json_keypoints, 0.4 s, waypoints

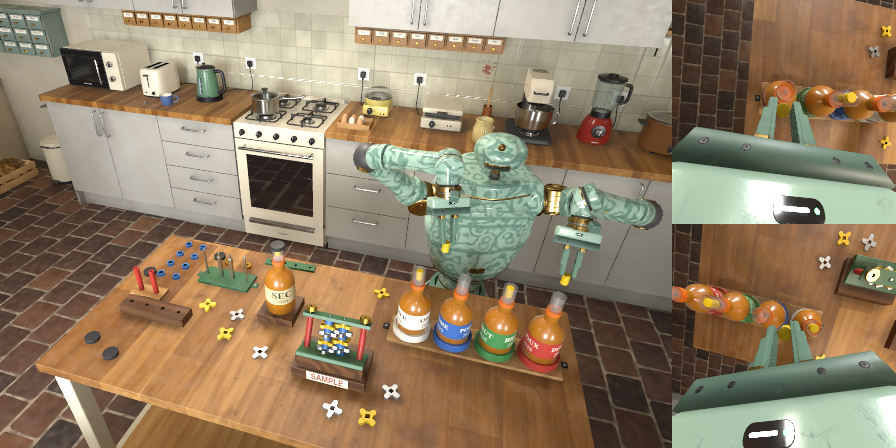R 475 -245 381, 38 4 -92, 14 -99 2, 19. L 549 85 323, 47 -21 -86, -40 -92 0, 19. Base. Camera 1516 -599 1106, -84 3 -54, 2 100 2
{"right": {"points": [429.1, -249.9, 491.8, 472.2, -226.0, 380.6, 477.8, -264.8, 381.3]}, "left": {"points": [492.7, 109.6, 426.3, 541.3, 66.6, 323.5, 557.1, 102.7, 323.4]}, "base": [0.0, 0.0, 0.000]}

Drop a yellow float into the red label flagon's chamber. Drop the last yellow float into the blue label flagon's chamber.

{"right": {"points": [430.5, -215.8, 439.7, 467.4, -184.4, 328.6, 480.0, -216.3, 329.1]}, "left": {"points": [492.8, 101.8, 424.0, 543.6, 61.7, 321.5, 557.0, 93.2, 321.5]}, "base": [0.0, 0.1, 0.000]}
